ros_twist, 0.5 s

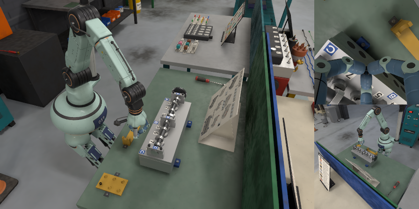R 387 -168 161, -1 -1 -100, -26 97 -1, 5, tips 0 -11 132, 9 5 132, -9 4 132. Base. Camera 714 -770 945, -26 70 -66, 94 33 -2

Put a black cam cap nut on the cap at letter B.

twist: {linear: {x: 0.110, y: 0.187, z: 0.079}, angular: {x: 0.02, y: 0.01, z: 1.31}}
gripper: {position: 0.000}
thumb: {thumb_x: 0.000, thumb_y: 0.000, thumb_z: 0.000}
index: {index_x: 0.000, index_y: 0.000, index_z: 0.000}
middle: {middle_x: 0.000, middle_y: 0.000, middle_z: 0.000}
cmd_vel: {linear: {x: 0.000, y: 0.000}, angular: {z: 0.000}}
